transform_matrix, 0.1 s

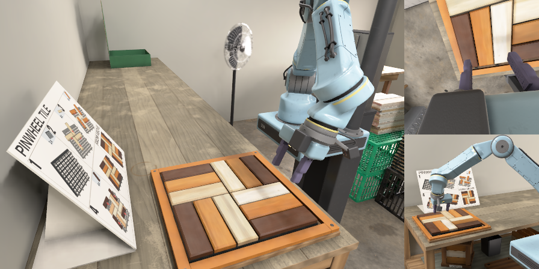R 452 494 993, 35 0 -94, 0 -100 0, 59. Base. Camera 777 847 1304, -29 -85 -44, -95 32 0
matrix: 0.937 -0.002 0.351 0.452 -0.002 -1.000 -0.001 0.494 0.351 0.001 -0.937 0.993; gripper: 0.059
base: 0.000 0.000 0.000

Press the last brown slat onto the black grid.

matrix: 0.938 -0.003 0.348 0.429 -0.002 -1.000 -0.004 0.465 0.348 0.003 -0.938 1.026; gripper: 0.072
